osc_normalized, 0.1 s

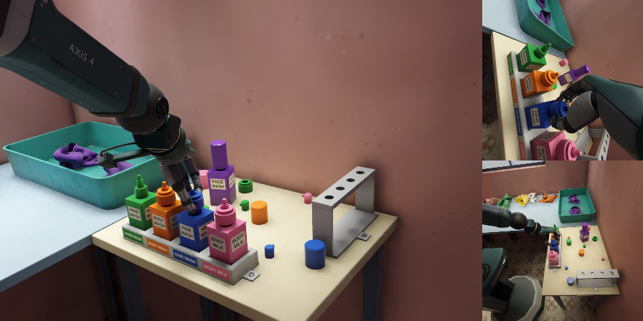R 509 157 920, 14 -18 -97, 81 59 1, 31, tips 15 25 124, 24 70 125, 6 70 125. Base. Camera 7 -395 1269, 71 61 -35, 63 -78 -7

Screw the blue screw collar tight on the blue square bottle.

[-0.003, 0.001, 0.003, 0.178, 0.076, -0.259, 0.68, -0.005, -0.012, 0.004, 0.004, -0.006, 0.005, 0.000, 0.000, 0.000, 0.000, 0.000, 0.000]
